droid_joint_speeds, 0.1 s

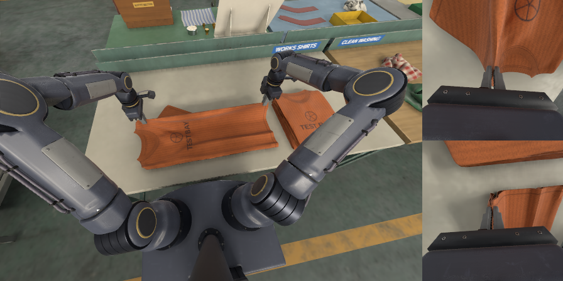R joints 42 40 41 81 -48 72 -80, 515 -376 97, -1 0 -100, -100 0 1, 3. L joints 1 34 3 91 -25 57 -75, 507 228 97, 0 -1 -100, -100 1 0, 4. Torso joints 477. Base. Camera 37 -12 672, 47 -8 -88, -18 -98 0

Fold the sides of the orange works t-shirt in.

[0.14, -0.30, 0.09, 0.23, 0.16, 0.03, -0.04, 1.00, -0.05, -0.30, 0.03, 0.23, 0.03, 0.10, 0.04, 0.96, 0.000, 0.000, 0.000, 0.00]
